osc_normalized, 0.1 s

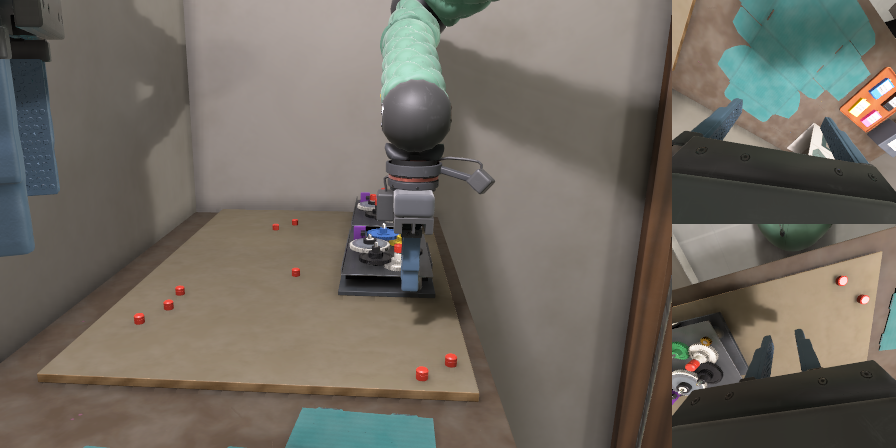R 352 -355 885, 0 0 -100, 42 91 0, 31. L 740 -13 1093, 0 0 -100, 0 100 0, 110. Base. Camera 693 297 1153, -33 -91 -26, -94 34 0

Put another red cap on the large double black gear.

[0.048, 0.141, -0.018, 0.000, 0.000, 0.000, 0.44, 0.001, 0.002, 0.000, 0.000, 0.000, 0.000, -1.00, 0.000, 0.000, 0.000]
